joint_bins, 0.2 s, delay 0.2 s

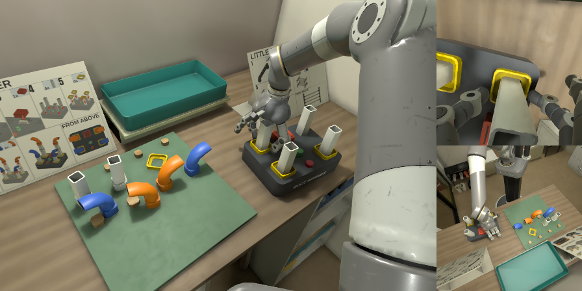R joints 1 47 15 83 -29 61 -49, 682 102 93, -2 1 -100, 64 77 -1, 61, tips 0 -44 176, 30 96 176, 0 40 178, -30 95 176. Torso joints 843. Camera -29 191 706, 73 6 -69, 16 -98 8

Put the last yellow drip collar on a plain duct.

128 119 129 125 127 142 121 119 128 128 128 128 137 122 128 128 128 128 135 123 128
